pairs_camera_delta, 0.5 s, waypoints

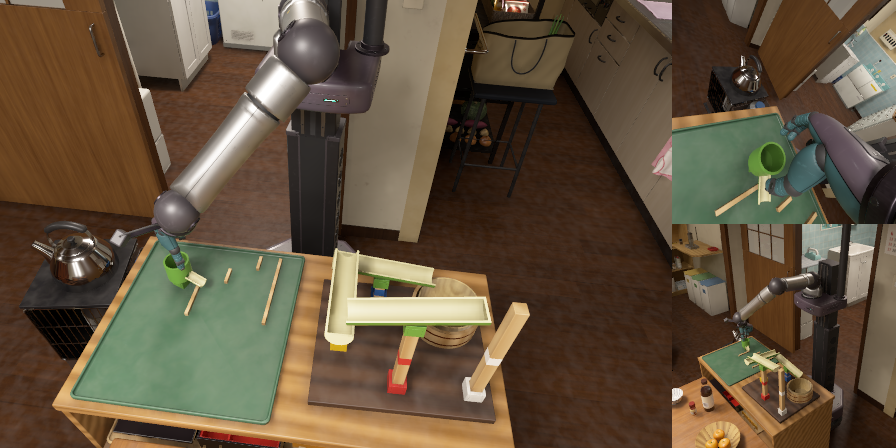R -360 61 970, -4 71 71, -55 -60 58, 71, tips 15 4 124, 24 89 125, 6 89 125, -10 40 66, -22 39 60. Base. Camera 853, 4 -71 -70

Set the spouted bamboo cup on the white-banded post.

position x=-3 y=+25 z=+26 rotation rx=-1.0 ry=+0.4 rz=+0.4 grip=+1 thumb thumb_x=+0 thumb_y=+0 thumb_z=+0 index index_x=+0 index_y=+0 index_z=+0 middle middle_x=+0 middle_y=+1 middle_z=+0 ring ring_x=+0 ring_y=-1 ring_z=-1 little little_x=+1 little_y=+0 little_z=+0
